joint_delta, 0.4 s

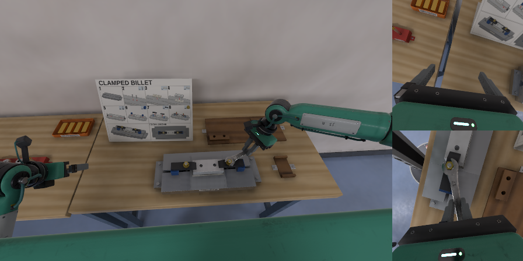R joints 72 60 -95 112 -87 66 -66, 468 -241 951, -15 31 -94, 91 42 -1, 17. L joints -19 34 23 137 -143 91 13, 410 430 1003, 51 3 -86, 6 -100 0, 110. Torso joints 760. Base. Head -4 52. Camera 129 -4 1543, 61 -4 -79, -7 -100 0

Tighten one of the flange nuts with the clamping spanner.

R474571500587422436739483 L500500500500499500500500 B500500500 E501500
